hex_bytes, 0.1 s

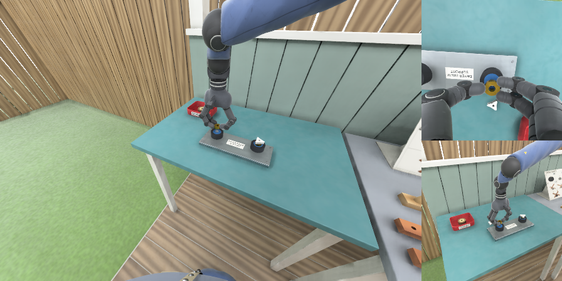R 28 367 520, 1 100 0, -89 1 45, 19, tips 0 -23 158, 15 18 160, -15 19 160. Camera 454, 0 65 76, 100 0 0

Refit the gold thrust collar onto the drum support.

8057FE836800800800F88800800800800800800800800800
